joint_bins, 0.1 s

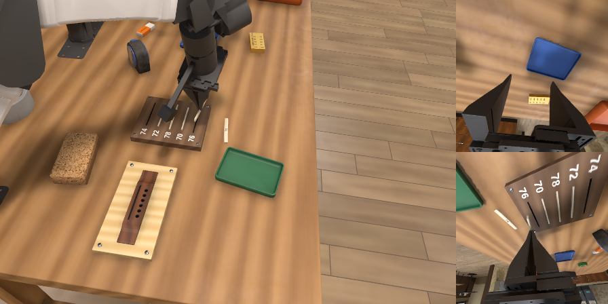R joints 38 41 61 63 78 -37, 428 -1 67, 7 32 -94, -97 23 1, 2. L joints 2 24 78 77 91 -1, 400 293 111, 2 2 -100, 4 100 2, 75. Camera 488 -528 563, 1 64 -77, 100 7 7

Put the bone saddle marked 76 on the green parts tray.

122 128 128 124 131 150 0 128 128 128 128 128 128 255
